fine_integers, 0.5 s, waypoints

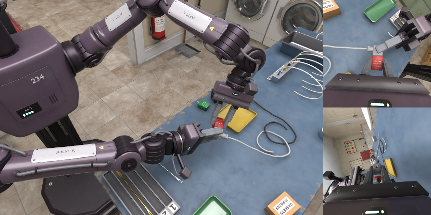R 582 360 105, 33 92 -22, -21 -15 -96, 20. L 563 397 111, 10 -51 -85, -76 -59 27, 30. Camera 757 0 642, -51 43 -75, 66 75 -2
58201,36045,10469,-17381,4407,-1410,2046,56269,39704,11148,24242,-10941,4299,2961

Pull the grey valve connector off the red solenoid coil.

60250,33509,10300,-17400,4466,-1494,2,56180,40023,11231,24241,-10942,4307,0
